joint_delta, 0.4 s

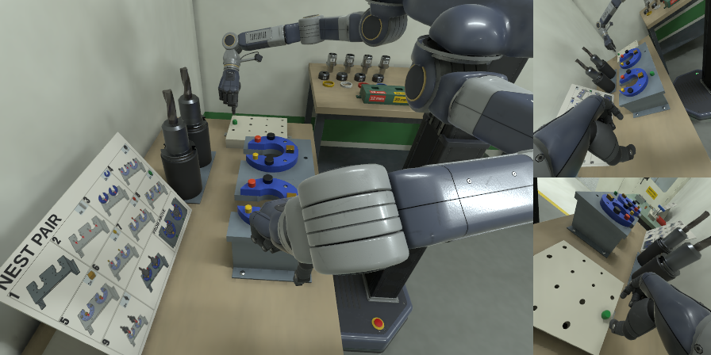R joints 49 75 -93 42 120 -83 -102, 537 -337 114, 0 1 -100, 1 100 1, 27, tips 15 18 125, 15 76 125, 6 44 74, -10 40 66, -22 39 59. L joints 96 94 -87 76 131 -93 -88, 344 477 291, 0 0 -100, -34 94 0, 34, tips 15 -13 124, 15 -80 125, 6 -44 74, -10 -40 66, -21 -39 59. Torso joints 619. Base. Camera 379 738 656, 1 -77 -64, -100 -5 3

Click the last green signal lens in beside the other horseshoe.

R473463496439489514446501t500500500m500500499r500500499l500500500 L500500500500501499500499t500500500i500500500m500500499r500500499l500500499 B500500500
